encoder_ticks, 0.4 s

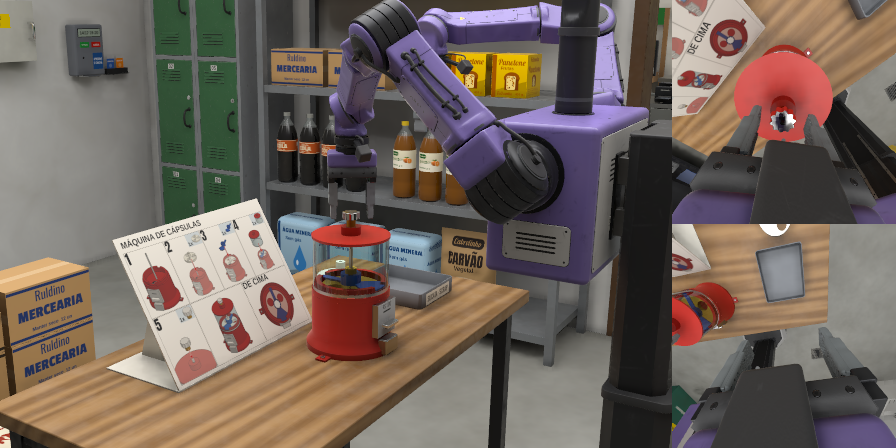R joints 166 43 25 100 103 104 172, 463 -311 1183, 0 0 -100, 0 -100 0, 94. L joints 139 4 44 94 -14 -72 17, 475 15 1042, 0 0 -100, -81 -58 0, 62. Torso joints 770. Base. Camera -351 1366 1420, 52 -82 -25, -84 -54 0
3934,2536,2332,3184,3216,3233,4008,94,3634,2091,2543,3114,1892,1231,2247,62,770,0,0,2048

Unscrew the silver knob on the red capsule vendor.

3934,2536,2332,3184,3216,3233,4008,94,3626,2087,2538,3119,1882,1249,2244,62,770,0,0,2048
